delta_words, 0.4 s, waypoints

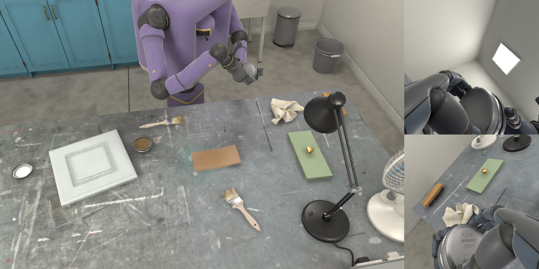R 195 878 1212, 42 54 73, 45 57 -68, 73, tips 16 -5 106, 26 84 106, 7 84 106. L 208 900 1238, -39 -53 -75, -92 24 31, 69, tips 17 0 106, 26 -84 107, 7 -84 107. Camera 2010, 0 73 69, 100 1 0

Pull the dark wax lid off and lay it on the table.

R left 17 up 21 near 32 tipaway 0 close 15t504558491i500458490m500475498 L right 1 down 1 away 1 tipaway 0 close 15t504445486i500542490m500524498
